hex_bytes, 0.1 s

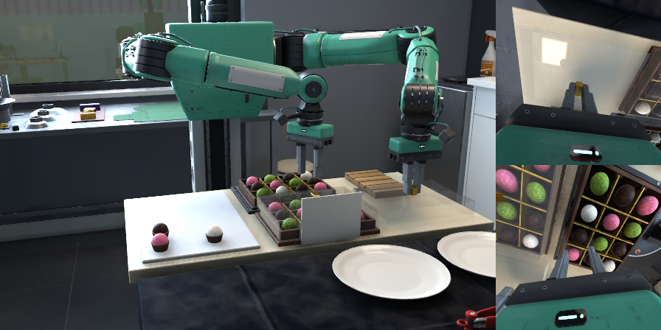R 147 367 1214, 0 100 -1, -70 1 72, 39. L 377 387 1124, -1 100 0, -97 -1 -26, 14. Base. Camera 1205, -1 28 96, 100 2 0

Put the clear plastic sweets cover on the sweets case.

8DF8B07AD800800800A5F8018017F2800800800FFF800800800
